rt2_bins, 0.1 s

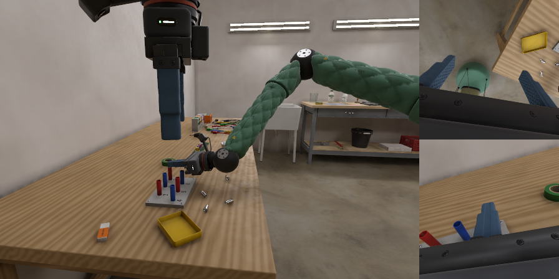R 895 -552 76, 92 -34 -18, -34 -94 2, 0. L 830 -53 321, 0 0 -100, 2 -100 0, 110. Camera 802 252 371, -6 -97 -25, -100 6 0

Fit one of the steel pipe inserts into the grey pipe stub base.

0 124 123 142 130 132 128 227 126 116 119 128 128 140 58
